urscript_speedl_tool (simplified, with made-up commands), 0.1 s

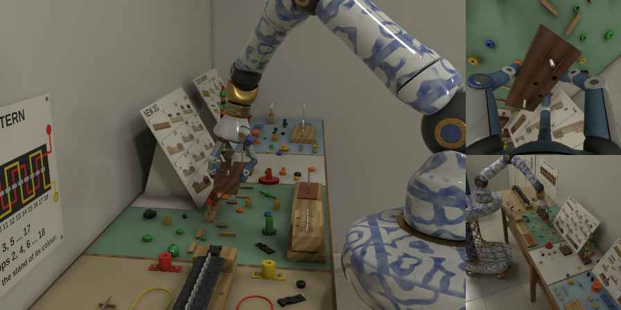R -24 382 1184, -21 98 2, -97 -21 11, 61, tips 0 -49 147, 26 21 145, -26 21 144. Base. Camera 503, 0 27 96, 100 1 0

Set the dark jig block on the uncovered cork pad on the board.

speedl(in_tool([-0.202, -0.148, -0.052, 0.03, 0.02, 0.08]), a=5)
rq_move(173)
set_thumb([0.000, 0.000, 0.000])
set_index([0.000, 0.000, 0.000])
set_middle([0.000, 0.000, 0.000])
set_base([0.000, 0.000, 0.00])
